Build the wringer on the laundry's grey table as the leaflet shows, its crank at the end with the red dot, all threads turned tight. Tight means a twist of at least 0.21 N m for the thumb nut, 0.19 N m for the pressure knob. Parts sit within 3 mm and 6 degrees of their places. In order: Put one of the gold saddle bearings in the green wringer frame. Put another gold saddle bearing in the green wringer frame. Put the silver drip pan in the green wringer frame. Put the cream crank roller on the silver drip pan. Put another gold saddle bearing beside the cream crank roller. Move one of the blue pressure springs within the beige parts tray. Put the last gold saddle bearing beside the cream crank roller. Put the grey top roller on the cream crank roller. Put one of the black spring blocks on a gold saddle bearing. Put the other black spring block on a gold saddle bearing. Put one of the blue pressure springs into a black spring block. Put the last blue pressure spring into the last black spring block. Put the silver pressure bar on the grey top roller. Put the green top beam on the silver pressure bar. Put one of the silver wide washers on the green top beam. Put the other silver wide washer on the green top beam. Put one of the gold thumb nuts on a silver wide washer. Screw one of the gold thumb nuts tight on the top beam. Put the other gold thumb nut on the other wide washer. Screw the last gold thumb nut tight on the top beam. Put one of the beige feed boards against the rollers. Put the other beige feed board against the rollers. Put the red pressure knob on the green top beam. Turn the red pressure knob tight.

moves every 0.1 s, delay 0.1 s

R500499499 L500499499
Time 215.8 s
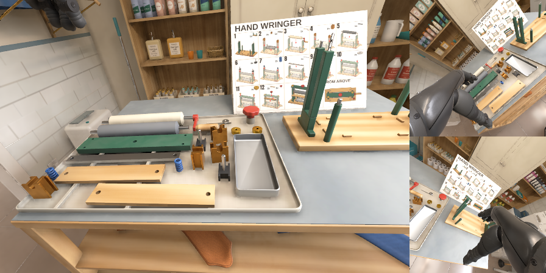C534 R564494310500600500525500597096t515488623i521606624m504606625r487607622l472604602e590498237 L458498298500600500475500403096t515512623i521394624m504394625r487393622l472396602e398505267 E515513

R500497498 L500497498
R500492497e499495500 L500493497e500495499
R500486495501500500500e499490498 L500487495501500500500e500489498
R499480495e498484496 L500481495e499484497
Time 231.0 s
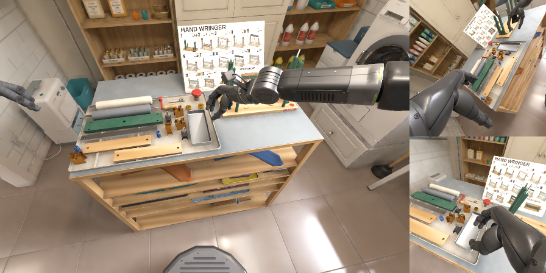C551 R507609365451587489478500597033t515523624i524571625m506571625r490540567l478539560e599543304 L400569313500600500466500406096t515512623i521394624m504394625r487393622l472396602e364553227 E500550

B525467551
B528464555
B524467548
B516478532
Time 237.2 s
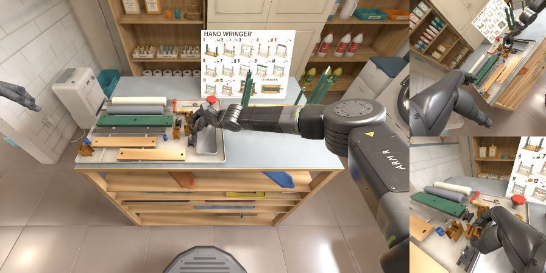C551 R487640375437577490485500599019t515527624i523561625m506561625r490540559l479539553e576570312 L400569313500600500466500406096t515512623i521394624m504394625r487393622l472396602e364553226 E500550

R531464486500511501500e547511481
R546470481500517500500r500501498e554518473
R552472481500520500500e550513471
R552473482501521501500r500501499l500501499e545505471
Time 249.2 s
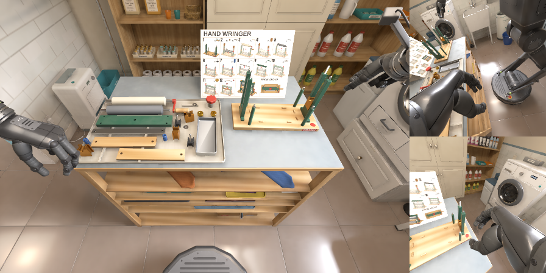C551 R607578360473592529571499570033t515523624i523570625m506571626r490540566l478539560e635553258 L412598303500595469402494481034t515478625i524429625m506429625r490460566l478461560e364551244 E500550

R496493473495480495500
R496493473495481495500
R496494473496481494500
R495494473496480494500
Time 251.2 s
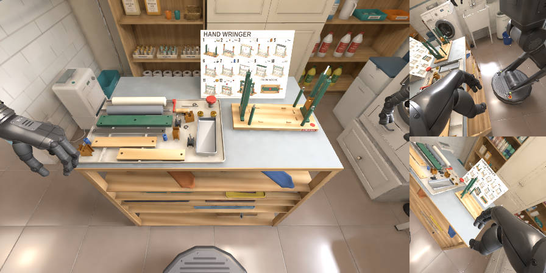C551 R600570313500600501466499594033t515523624i523570625m506571626r490540566l478539560e638551225 L412598303500595470402494480034t515478625i524429625m506429625r490460566l478461560e364551244 E500550

hold
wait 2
R500500502 L500500502
R499500502
hold
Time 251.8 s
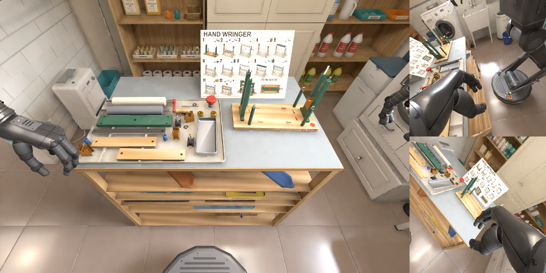C551 R600569313500600500466500594033t515523624i523570625m506571626r490540566l478539560e638551225 L412598304500595470402494480034t515478625i524429625m506429625r490460566l478461560e364551245 E500550

L499500501
R500499501
hold
B500501499
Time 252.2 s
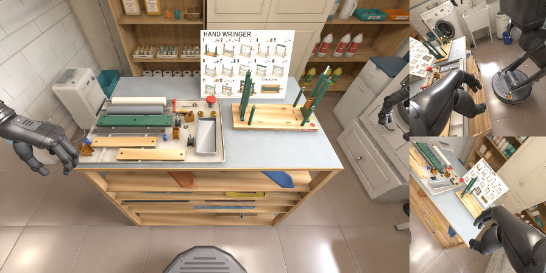C551 R600569313500600500466500594033t515523624i523570625m506571626r490540566l478539560e638551225 L412598304500595470402494480034t515478625i524429625m506429625r490460566l478461560e364551245 E500550

B500507493
L500500501 B501518481
B502531466
B503544453
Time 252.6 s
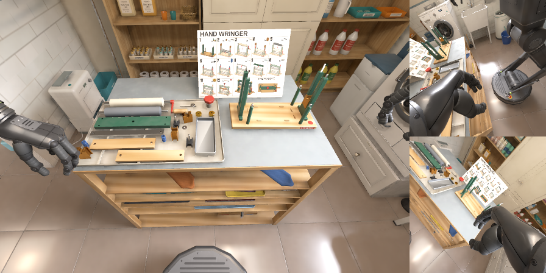C551 R599570313499600500466500594033t515523624i523570625m506571626r490540566l478539560e637551227 L411597304499595470402493480034t515478625i524429625m506429625r490460566l478461560e363551243 E500550

B503553444
B504559438
B505561436
B505559438
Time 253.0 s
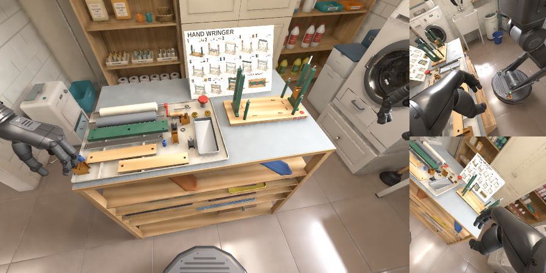C550 R599569313500600501466500594033t515523624i523570625m506571626r490540566l478539560e639551226 L412598304500595470402494480034t515478625i524429625m506429625r490460566l478461560e364552245 E500550

B504554442
B503544452
B502535463
B501521477
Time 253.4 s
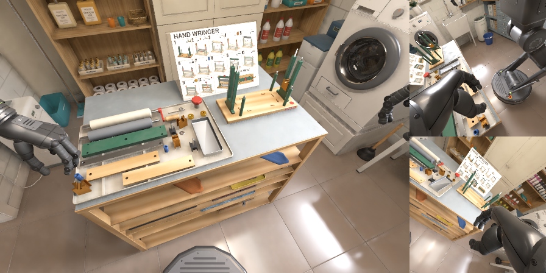C551 R600569313500600500466500594033t515523624i523570625m506571626r490540566l478539560e641551227 L413598304500595469402494480034t515478625i524429625m506429625r490460566l478461560e367551243 E500550

B500510489
B497509489
B492520477
B487534460
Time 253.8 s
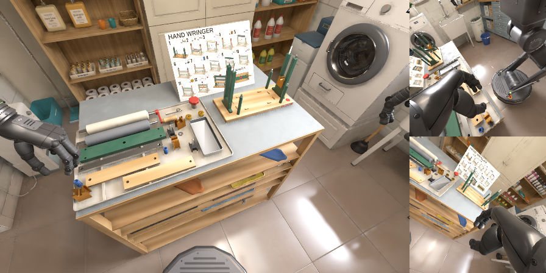C551 R600570313499600500466500594033t515523624i523570625m506571626r490540566l478539560e638551226 L412598304500595469402493481034t515478625i524429625m506429625r490460566l478461560e363551244 E500550

B484547446
B482555437
B480560432
B480560432
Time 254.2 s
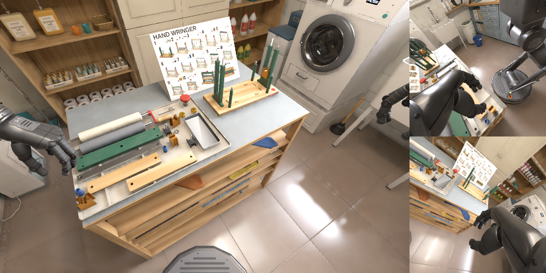C551 R598569313500600500466500594033t515523624i523570625m506571626r490540566l478539560e641551231 L411598304500595470402494480034t515478625i524429625m506429625r490460566l478461560e366552243 E500550

B481557434
B484550442
B487540454
B491528468
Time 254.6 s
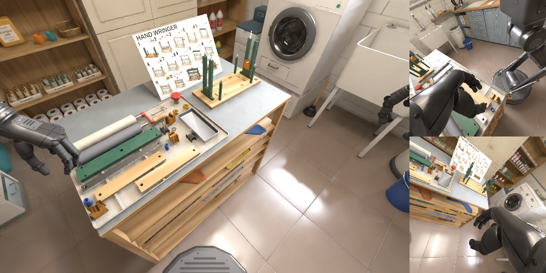C550 R600569313500600500466500594033t515523624i523570625m506571626r490540566l478539560e641551229 L412598304500595470402494480034t515478625i524429625m506429625r490460566l478461560e367552244 E500550

B495514483
hold
hold
hold
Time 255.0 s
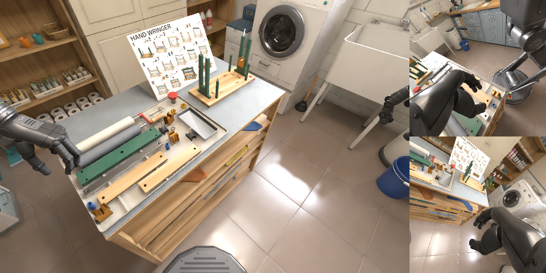C551 R601569313500600500466500594033t515523624i523570625m506571626r490540566l478539560e639551225 L413598304500595469402494481034t515478625i524429625m506429625r490460566l478461560e365551246 E500550

hold
hold
hold
hold
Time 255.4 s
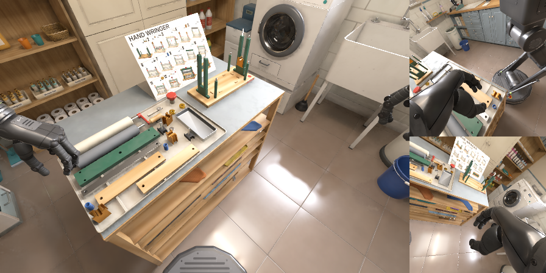C551 R600569313500600500466500594033t515523624i523570625m506571626r490540566l478539560e638551225 L412598304500595470402494480034t515478625i524429625m506429625r490460566l478461560e364551245 E500550

hold
hold
L505507499498508500500
L508515497495515501500
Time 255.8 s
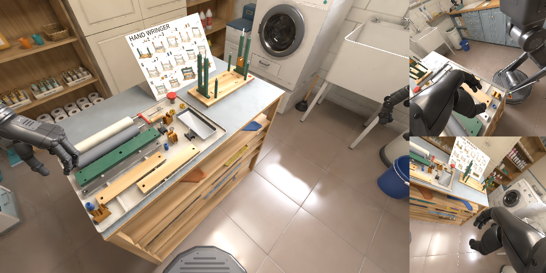C551 R600569313500600500466500594033t515523624i523570625m506571626r490540566l478539560e638551225 L412598304500595470402494481034t515478625i524429625m506429625r490460566l478461560e363551245 E500550

L510520495493520501500
L510520496494520501500
L510519496494520502500
L510519495494520502500
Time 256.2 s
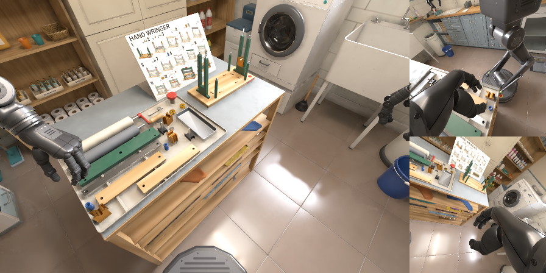C551 R600569313500600500466500594033t515523624i523570625m506571626r490540566l478539560e638551225 L415606301490593463401492507034t515478625i524429625m506429625r490460566l478461560e365552254 E500550

L511519494494520503500
L511520494494520503500
L511520494495521503500
L510520495495520503500e513504528
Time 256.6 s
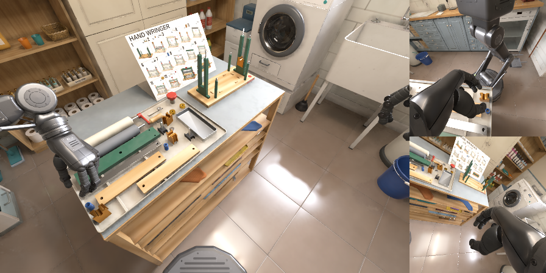C551 R600569313500600500466500594033t515523624i523570625m506571626r490540566l478539560e638551225 L419614299474588461408490538034t515478625i524429625m506429625r490460566l478461560e370555268 E500550

L510519494495520504500
L510519494496520505500
L511519493496520505500
L510520493496519504500
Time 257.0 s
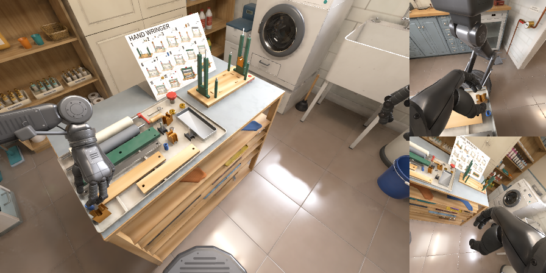C551 R600569313500600500466500594033t515523624i523570625m506571626r490540566l478539560e638551225 L422621296460584464421488560034t515478625i524429625m506429625r490460566l478461560e374557276 E500550

L508525494497516504500
L505528496498512503500
L503520498
L501508500
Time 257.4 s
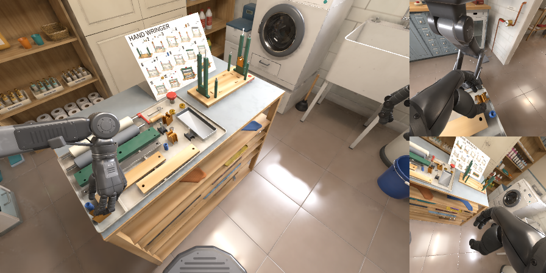C551 R600569313500600500466500594033t515523624i523570625m506571626r490540566l478539560e638551225 L425631294449580470435487575034t515478625i524429625m506429625r490460566l478461560e381562285 E500550

hold
L499500500
hold
hold
hold
